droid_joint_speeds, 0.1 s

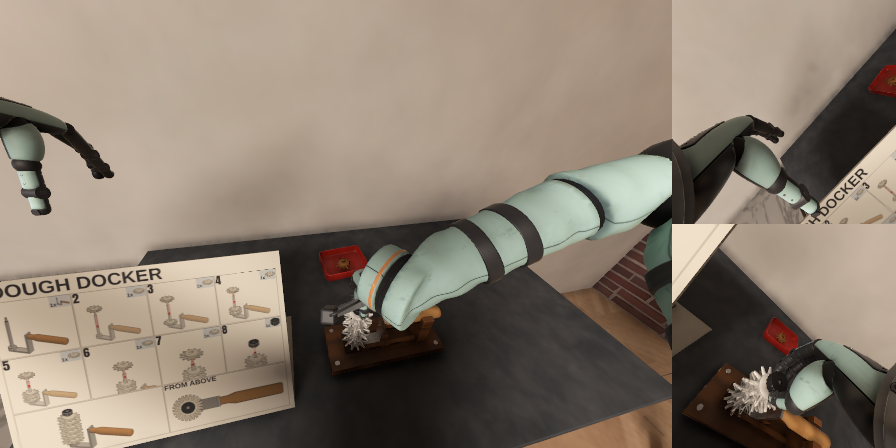R joints 120 60 -101 136 90 -89 139, 433 -106 155, -2 0 -100, 100 -8 -2, 19, tips 10 24 104, 22 56 105, 4 55 104. L joints 108 87 -54 108 129 -113 85, 489 274 397, 0 0 -100, -100 0 0, 81, tips 13 10 103, 18 -89 104, 3 -90 105. Torso joints 195. Base. Camera 185 -13 531, 81 -13 -58, -14 -99 3

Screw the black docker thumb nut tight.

[0.18, -0.22, -0.15, -0.09, 0.36, -0.25, 0.75, 0.95, -0.036, -0.098, 0.045, 0.006, 0.052, 0.016, 0.000, 0.046, 0.018, 0.03, -0.02, -0.01, 0.00, 0.01, -0.02, 0.04, 0.00, 0.000, 0.000, 0.000, 0.000, 0.000, 0.000, 0.000, 0.000, 0.000, 0.000, 0.000, 0.000, 0.00]
